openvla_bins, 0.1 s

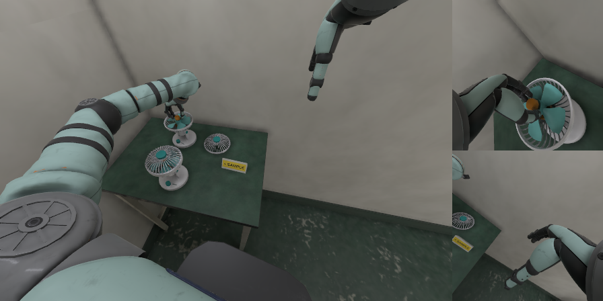R 144 -118 254, 3 64 77, 37 -72 58, 81, tips 13 -10 103, 18 89 104, 3 90 105. L -222 -156 713, 3 63 77, 96 20 -20, 29, tips 13 -18 104, 18 -60 105, 3 -60 105. Base. Camera 594, -4 -64 -77

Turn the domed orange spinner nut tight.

128 128 128 128 128 128 255 128 128 128 128 128 128 128 128 128 128 128 128 128 128 128 65 128 127 128 128 129 128 128 129 128 128 128 128
